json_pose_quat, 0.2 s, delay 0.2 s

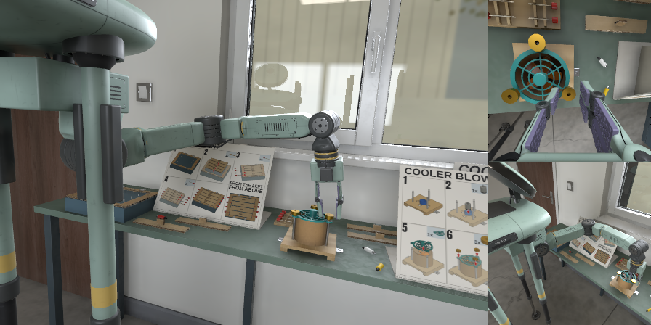R 530 -531 863, 11 -15 -98, -1 -99 15, 36. Base. Camera -302 -538 1114, 94 30 -16, 32 -95 6
{"arm": {"position": [0.530, -0.531, 0.863], "rotation": [0.075, 0.996, 0.000, 0.057], "gripper": 0.036}, "base": [0.000, 0.000, 0.000]}

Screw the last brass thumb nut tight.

{"arm": {"position": [0.531, -0.531, 0.860], "rotation": [0.027, 0.925, 0.378, 0.008]}}
